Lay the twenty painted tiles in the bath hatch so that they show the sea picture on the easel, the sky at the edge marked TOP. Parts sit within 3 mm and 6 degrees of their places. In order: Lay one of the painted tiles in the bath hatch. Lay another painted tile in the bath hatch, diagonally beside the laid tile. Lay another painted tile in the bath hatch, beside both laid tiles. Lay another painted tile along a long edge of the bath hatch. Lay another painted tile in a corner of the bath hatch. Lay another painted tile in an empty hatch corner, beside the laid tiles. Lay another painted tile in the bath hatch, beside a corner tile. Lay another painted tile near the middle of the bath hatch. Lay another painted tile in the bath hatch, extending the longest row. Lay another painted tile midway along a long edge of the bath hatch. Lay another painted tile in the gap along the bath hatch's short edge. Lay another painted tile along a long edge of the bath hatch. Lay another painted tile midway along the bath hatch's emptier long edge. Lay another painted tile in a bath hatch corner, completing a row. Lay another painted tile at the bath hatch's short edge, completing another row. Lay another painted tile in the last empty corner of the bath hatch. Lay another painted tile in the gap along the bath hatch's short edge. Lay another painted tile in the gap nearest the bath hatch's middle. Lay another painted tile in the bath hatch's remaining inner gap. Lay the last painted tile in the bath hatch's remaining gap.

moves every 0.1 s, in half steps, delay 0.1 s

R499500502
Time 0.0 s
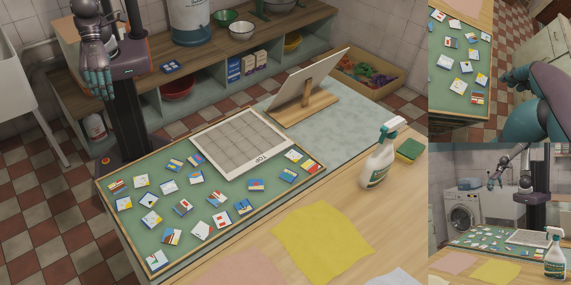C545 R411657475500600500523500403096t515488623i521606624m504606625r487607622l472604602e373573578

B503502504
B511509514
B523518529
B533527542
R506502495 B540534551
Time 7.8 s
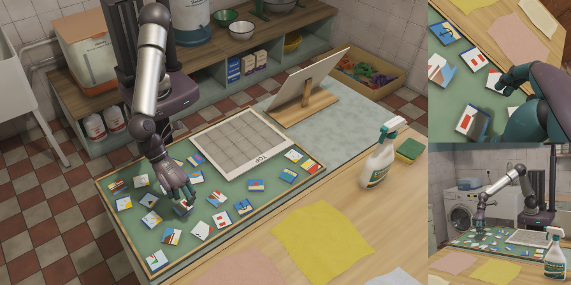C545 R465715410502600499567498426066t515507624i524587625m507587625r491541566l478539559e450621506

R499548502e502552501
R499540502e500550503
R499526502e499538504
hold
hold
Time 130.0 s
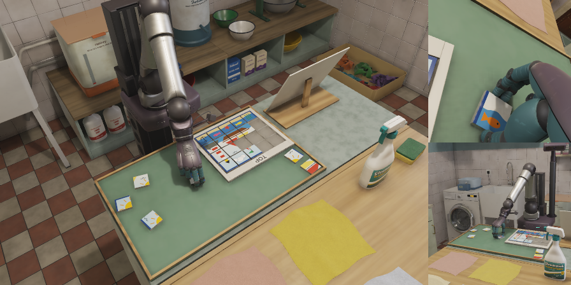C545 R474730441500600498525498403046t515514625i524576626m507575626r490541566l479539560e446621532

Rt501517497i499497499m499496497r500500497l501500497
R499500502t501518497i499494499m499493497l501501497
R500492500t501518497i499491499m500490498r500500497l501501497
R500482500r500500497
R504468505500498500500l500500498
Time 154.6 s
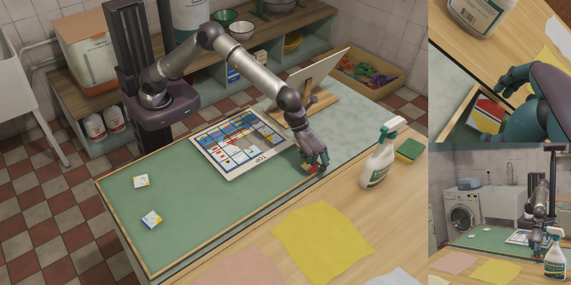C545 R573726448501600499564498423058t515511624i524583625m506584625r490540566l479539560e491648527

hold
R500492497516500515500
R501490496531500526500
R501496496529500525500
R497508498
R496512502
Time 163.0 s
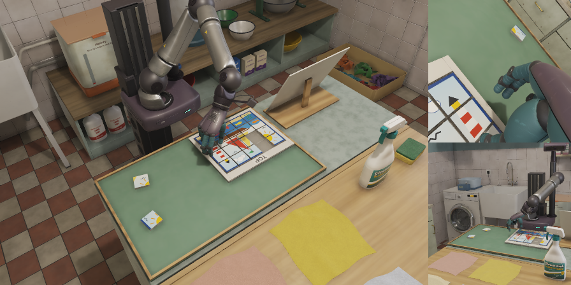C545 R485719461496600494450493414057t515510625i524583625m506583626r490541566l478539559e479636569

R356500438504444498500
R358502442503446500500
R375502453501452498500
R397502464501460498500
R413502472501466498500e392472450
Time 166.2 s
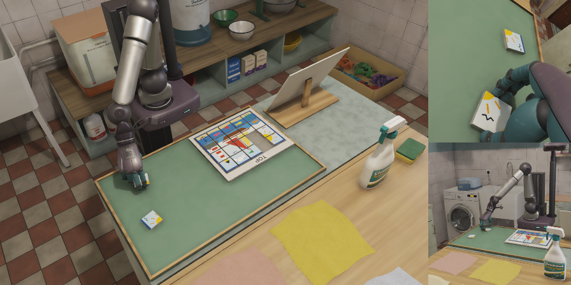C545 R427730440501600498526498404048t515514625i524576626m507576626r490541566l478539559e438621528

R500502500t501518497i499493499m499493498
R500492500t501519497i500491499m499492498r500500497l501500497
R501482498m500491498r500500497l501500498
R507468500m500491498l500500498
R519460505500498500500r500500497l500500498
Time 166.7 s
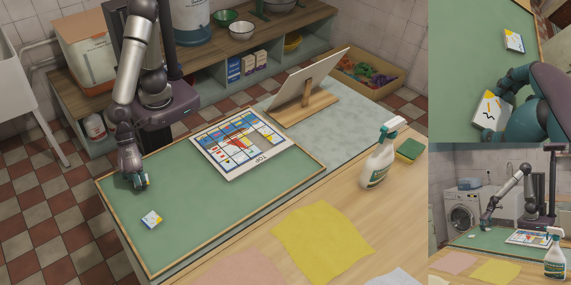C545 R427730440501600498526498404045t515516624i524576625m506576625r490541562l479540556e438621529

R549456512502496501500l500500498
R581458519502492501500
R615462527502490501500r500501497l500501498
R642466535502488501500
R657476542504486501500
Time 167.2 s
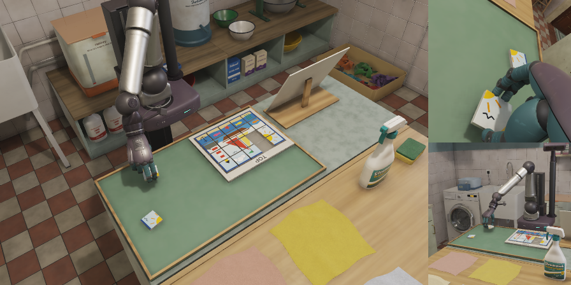C545 R438722442500600499530499405045t515516624i524576625m506576625r490541559l479540553e437619539

R662484548504486501500
R661492552504486501500r500501499l500501499
R661494560503486500500
R657498567503486500500
R657500574503486500500r499501499
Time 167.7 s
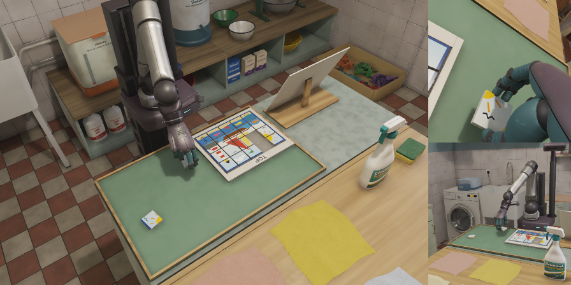C545 R472719452499600502540502408045t515516624i524576625m506576625r490542557l478541551e436618546

R655502580504486501500
R654502588504486501500e543506513
R651502592504488501500e552508517
R647504597504488501500
R632512591503488500500
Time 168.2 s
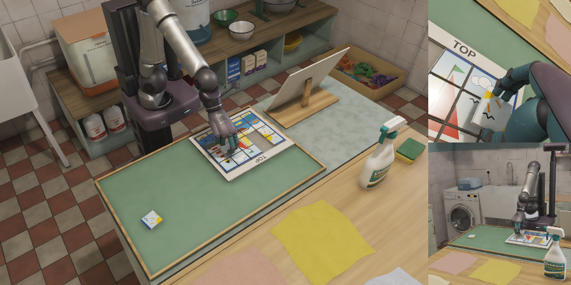C545 R508719471497600505550505413045t515516624i524576625m506576625r489543556l478542551e445620548

R611522579503490500500
R578528559503492500500
R551526542
R527516521500496500500
R511508508
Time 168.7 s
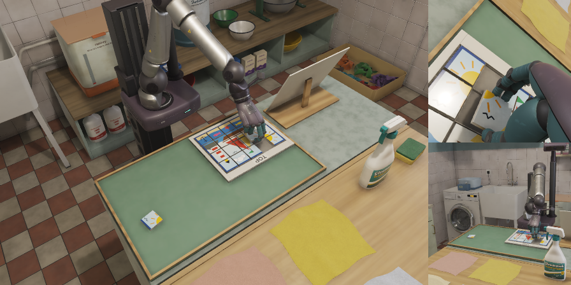C545 R527724485496600506555507417045t515516624i524576625m506576625r489543556l478542551e455622551

hold
hold
hold
R496504502501502498500
R496508502501504498500
R498510503
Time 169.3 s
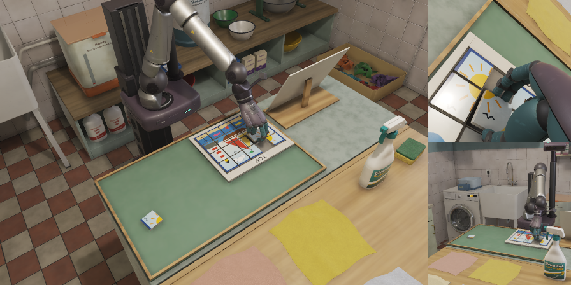C545 R528725485496600506555507417045t515516624i524576625m506576625r489543556l478542551e456622551

R499510502t501513498i499493499m500494499
Rt500505500i500498500m500498500
Rt500499500i500501500m500501500
R497500500t500497500i500503500m500503500
Rt500495500i500505500m500505500
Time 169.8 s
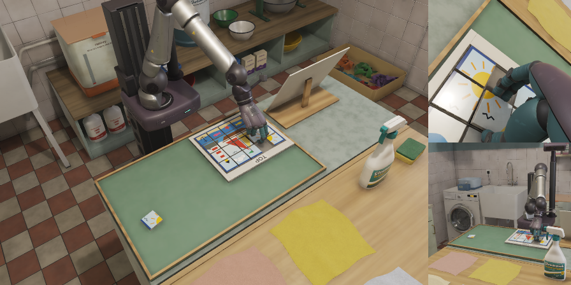C545 R528727486496600506554507416048t515514624i524577625m507577625r489543556l478542551e457623551

Rt500495500i500506500m500506500r500500503l501498504
Rt500497500i500504500m500504500r500499504l500499503
Rr501498507l501498506
R497496500t501501500
R497488500r500500503l500500503
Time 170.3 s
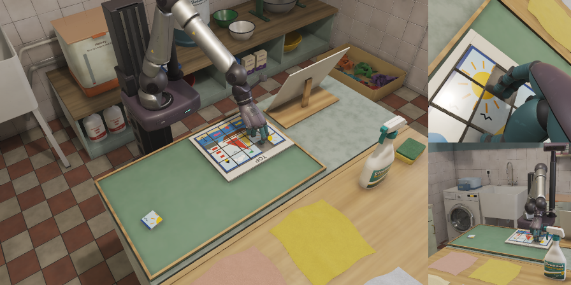C545 R528727486496600506554507416058t515510624i524583625m507583625r490541563l479539557e457623551

R496478499r500500502l500500502
R492468494500502500500r500500502l500500502
R483462487500506500500
R463466466498516499500
R438476443497526500500r500499501
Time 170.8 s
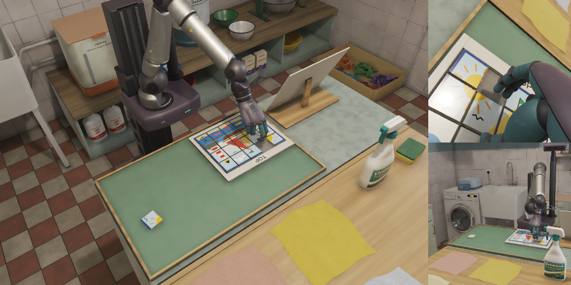C545 R527722484497600506552507415057t515511624i524583625m507583625r490541565l478539559e455622551

R412484418497538500500
R391490399497546500500
R381492389497552498500
R376494385496554499500
R376496383496554499500
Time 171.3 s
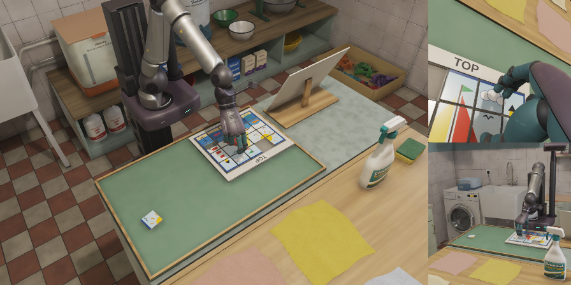C545 R505719463499600505521505402057t515511624i524583625m507583625r490540566l478539559e453621549

R376496383494554501500
R373496383494554501500e552518464
R375498384496554502500e558524454
R375500384496554502500e560530440
R375500384496554502500
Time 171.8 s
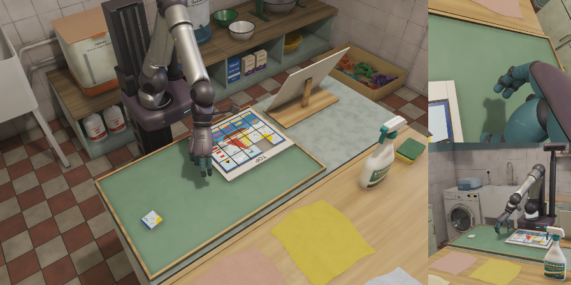C545 R480719438500600502482502402057t515511624i524583625m507583625r490540566l478539559e462625541

R375502384494554501500
R375502384494554501500
R376506385496554502500
R378510387496554502500
R389520398496548502500
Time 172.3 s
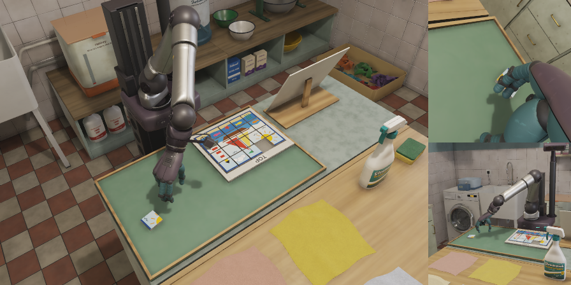C545 R454720414500600500446500416057t515511624i524583625m507583625r490540566l478539559e472635521

R405528413497540500500
R432530438497530500500
R455528460499520502500
R476518479
hold
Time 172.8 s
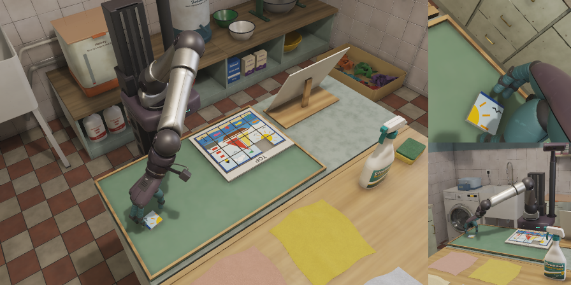C545 R441725401499600499430499429057t515511624i524583625m507583625r490540566l478539559e474644506

hold
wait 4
R500500503
hold
hold
R499498502
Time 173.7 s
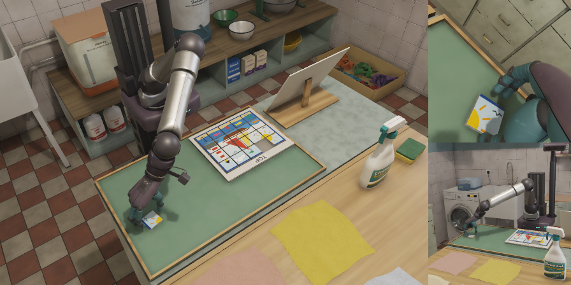C545 R440726400498600499429498430057t515511624i524583625m507583625r490540566l478539559e474646505

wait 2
R499512502
R497526500
R497532500
R497526500t500506500i500494500m500494500
R499514502t500512500i500488500m500488500
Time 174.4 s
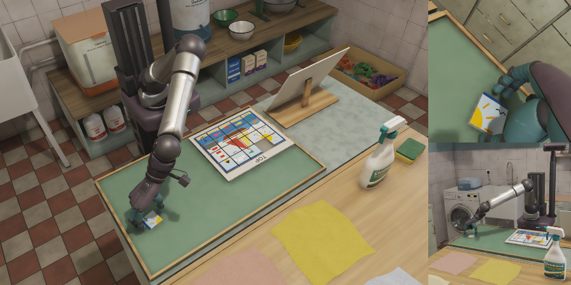C545 R440730400498600499429498430057t515511624i524583625m507583625r490540566l478539559e475647503

Rt500512500i500488500m500488500
Rt500504500i499499500m500499500
Rt500511498i499498499m499499498r500501498l501500498
Rt501518497i499495499m499496498r500500497
R499500502i499493499m499494498l501500497
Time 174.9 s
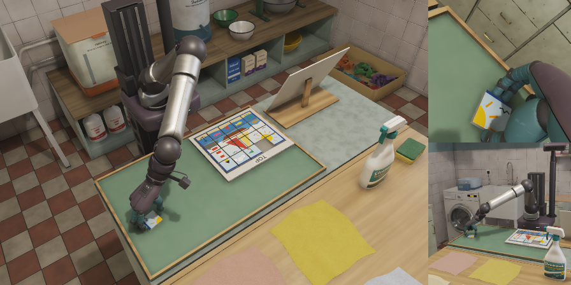C545 R440731400499600499429498430046t515516624i524577625m506577625r490540565l479539558e475647503

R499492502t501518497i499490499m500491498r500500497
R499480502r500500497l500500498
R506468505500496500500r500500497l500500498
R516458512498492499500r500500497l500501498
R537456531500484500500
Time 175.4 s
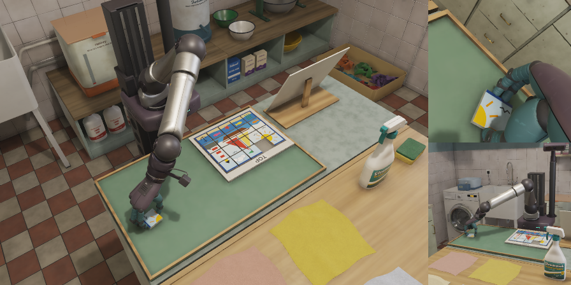C545 R441727401499600499430498429045t515517624i524577626m506577625r490540561l479539555e475646504

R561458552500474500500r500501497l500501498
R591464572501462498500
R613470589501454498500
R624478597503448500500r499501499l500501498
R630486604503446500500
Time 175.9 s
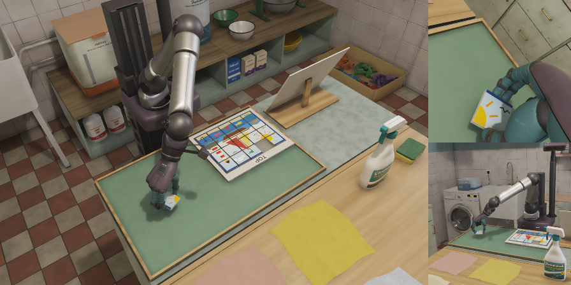C545 R457720413499600499448499415045t515517624i524577626m506577625r491541558l479541552e473637519

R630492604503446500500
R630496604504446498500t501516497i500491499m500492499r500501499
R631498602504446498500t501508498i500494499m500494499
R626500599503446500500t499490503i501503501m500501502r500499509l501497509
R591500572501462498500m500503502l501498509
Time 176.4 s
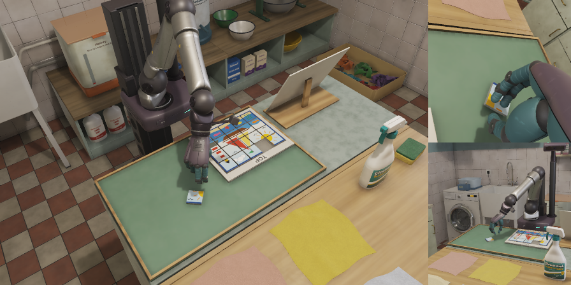C545 R485719435500600501485500401014t516537621i523565624m506566623r490542556l478541551e466627537

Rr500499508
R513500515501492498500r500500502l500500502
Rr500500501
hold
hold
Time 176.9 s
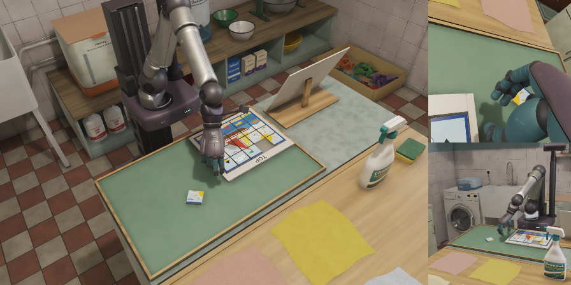C545 R494719442500600501498501400031t515524624i524570625m506570625r490540566l479539560e463625542

R486500489500502500500t500492500i500508500m500508500
R474502475498504499500t500487500i500513500m500513500
R459500458498506499500m500512500
R449498448497508500500
R437500437497510500500
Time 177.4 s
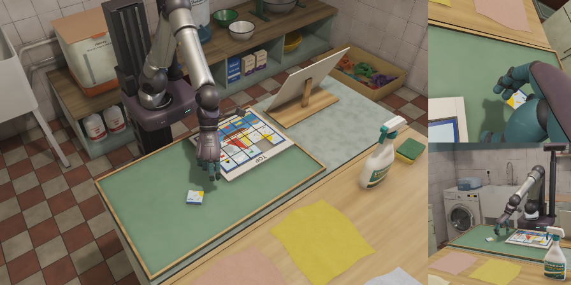C545 R489719436500600500495500400056t515512624i524582625m506582625r490540566l479539560e463626538

R428508430497512500500
R429520428497512500500
R437528437497512500500
R452532454
R467528470498506499500
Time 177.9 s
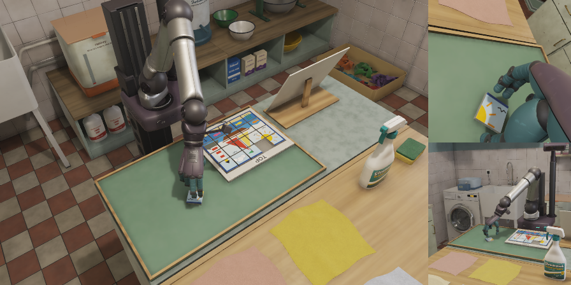C545 R476723422499600499488499401057t515511624i524583625m506583625r490540566l479539560e465629528

R481518485
hold
hold
hold
R497514500
R497528500
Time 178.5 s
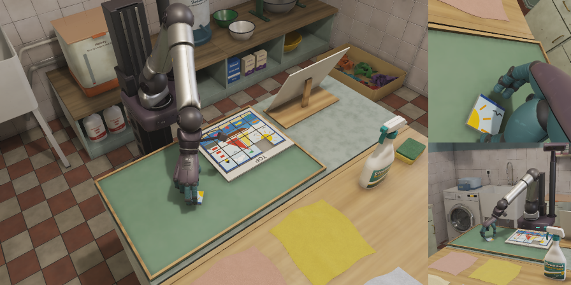C545 R473726420500600498486498401057t515511624i524583625m506583625r490540566l479539560e466630525

R497532500
R497526500t500507500i500494500m500494500
Rt500513500i500488500m500488500
Ri500488500m500488500
Rt501504500i499500500m500500499
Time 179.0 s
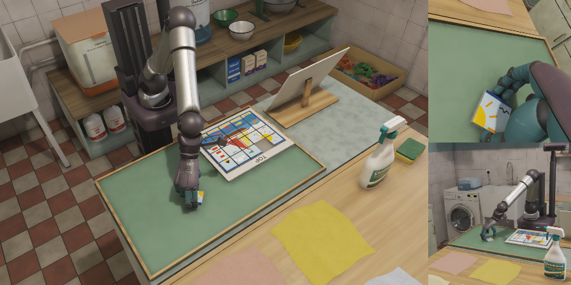C545 R473730420500600498486498401047t515515625i524576626m506576626r490540566l479539560e467631523

Rt501511498i499499499m500499498r500500498l500500498
Rt502518497i499496499m500496498r500500497l501500497
Ri500493499m500494499
R498492499t501518497i499490499m500491499r500500497l501501497
R500482500m500490498r500500497
